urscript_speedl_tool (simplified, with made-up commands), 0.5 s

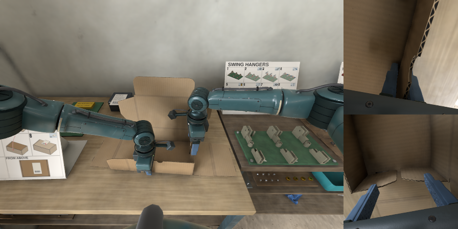R 83 450 373, -1 100 1, -3 -1 100, 82. L -87 523 297, 0 100 0, -7 0 -100, 12. Base. Camera 541, 0 63 78, 100 0 0

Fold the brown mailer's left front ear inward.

right: speedl(in_tool([0.000, 0.000, 0.000, 0.00, 0.00, 0.00]), a=5)
right: rq_move(64)
left: speedl(in_tool([-0.145, -0.017, -0.078, 0.03, 0.00, 0.01]), a=5)
left: rq_move(154)
set_base([0.000, 0.000, 0.000])
